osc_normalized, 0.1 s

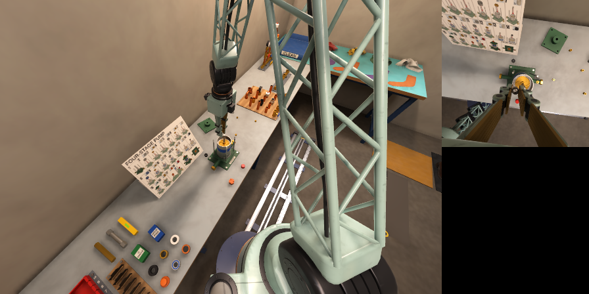R 629 183 1095, -1 1 -100, 82 -58 -2, 18. Base. Head -2 55. Camera 52 207 1762, 58 -2 -82, -4 -100 0

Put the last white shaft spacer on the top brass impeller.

[0.028, -0.026, -0.036, 0.000, 0.000, 0.000, 0.86, 0.000, 0.000, 0.000, 0.000, 0.000]
